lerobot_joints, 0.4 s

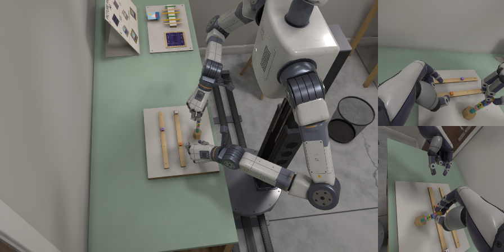R joints 23 33 -67 127 20 -70 27, 338 -3 187, -1 0 -100, 64 76 -1, 4, tips 15 38 124, 23 57 125, 6 58 125, -10 41 57, -21 41 52. L joints -20 45 -21 124 33 -27 58, 381 132 192, 7 -74 -67, -100 -10 0, 20, tips 15 -22 124, 15 -71 126, 6 -43 74, -10 -41 66, -21 -39 59. Torso joints 894. Base. Camera 541 828 1388, -10 -55 -83, -99 14 3
{"right_j1.pos": 23.3, "right_j2.pos": 32.9, "right_j3.pos": -66.7, "right_j4.pos": 127.3, "right_j5.pos": 19.7, "right_j6.pos": -69.8, "right_j7.pos": 26.8, "right_grip.pos": 4, "right_thumb_x.pos": 15.3, "right_thumb_y.pos": 38.1, "right_thumb_z.pos": 123.8, "right_index_x.pos": 23.2, "right_index_y.pos": 56.9, "right_index_z.pos": 125.5, "right_middle_x.pos": 5.9, "right_middle_y.pos": 57.9, "right_middle_z.pos": 124.6, "right_ring_x.pos": -10.2, "right_ring_y.pos": 40.8, "right_ring_z.pos": 57.2, "right_little_x.pos": -21.4, "right_little_y.pos": 40.9, "right_little_z.pos": 51.8, "left_j1.pos": -19.9, "left_j2.pos": 45.1, "left_j3.pos": -20.9, "left_j4.pos": 123.9, "left_j5.pos": 33.2, "left_j6.pos": -27.3, "left_j7.pos": 57.8, "left_grip.pos": 21, "left_thumb_x.pos": 15.2, "left_thumb_y.pos": -22.2, "left_thumb_z.pos": 124.0, "left_index_x.pos": 15.0, "left_index_y.pos": -71.2, "left_index_z.pos": 125.5, "left_middle_x.pos": 5.8, "left_middle_y.pos": -43.0, "left_middle_z.pos": 73.8, "left_ring_x.pos": -10.1, "left_ring_y.pos": -40.7, "left_ring_z.pos": 66.2, "left_little_x.pos": -21.0, "left_little_y.pos": -39.4, "left_little_z.pos": 59.4, "t1.pos": 894.2, "forward.pos": 0.0, "left.pos": 0.0, "turn_left.pos": 0.0}

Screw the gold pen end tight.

{"right_j1.pos": 8.4, "right_j2.pos": 14.0, "right_j3.pos": -63.4, "right_j4.pos": 124.3, "right_j5.pos": -20.8, "right_j6.pos": -100.3, "right_j7.pos": 61.9, "right_grip.pos": 0, "right_thumb_x.pos": 16.7, "right_thumb_y.pos": 50.2, "right_thumb_z.pos": 119.8, "right_index_x.pos": 22.5, "right_index_y.pos": 50.8, "right_index_z.pos": 123.0, "right_middle_x.pos": 5.4, "right_middle_y.pos": 52.5, "right_middle_z.pos": 122.8, "right_ring_x.pos": -10.2, "right_ring_y.pos": 41.6, "right_ring_z.pos": 56.3, "right_little_x.pos": -20.9, "right_little_y.pos": 40.9, "right_little_z.pos": 51.4, "left_j1.pos": -19.7, "left_j2.pos": 45.0, "left_j3.pos": -21.0, "left_j4.pos": 123.8, "left_j5.pos": 33.3, "left_j6.pos": -27.3, "left_j7.pos": 57.8, "left_grip.pos": 21, "left_thumb_x.pos": 15.1, "left_thumb_y.pos": -22.3, "left_thumb_z.pos": 124.0, "left_index_x.pos": 14.8, "left_index_y.pos": -70.7, "left_index_z.pos": 125.5, "left_middle_x.pos": 5.7, "left_middle_y.pos": -43.2, "left_middle_z.pos": 74.1, "left_ring_x.pos": -10.1, "left_ring_y.pos": -40.7, "left_ring_z.pos": 65.8, "left_little_x.pos": -20.6, "left_little_y.pos": -39.5, "left_little_z.pos": 59.4, "t1.pos": 894.6, "forward.pos": 0.0, "left.pos": 0.0, "turn_left.pos": 0.0}
